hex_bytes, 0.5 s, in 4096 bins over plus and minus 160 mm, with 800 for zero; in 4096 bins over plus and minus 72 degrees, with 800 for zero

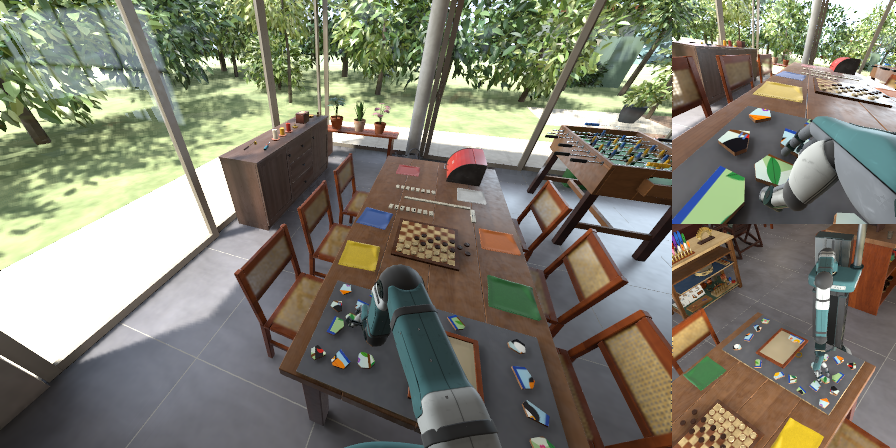R 78 953 590, -47 84 26, 47 -2 88, 35, tips 16 13 124, 15 81 126, 6 44 67. Base. Camera 1744, 0 61 79, 100 0 0

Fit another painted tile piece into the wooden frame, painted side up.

8797D677681C6435998527FF7DE8008008278008007F6842800800800
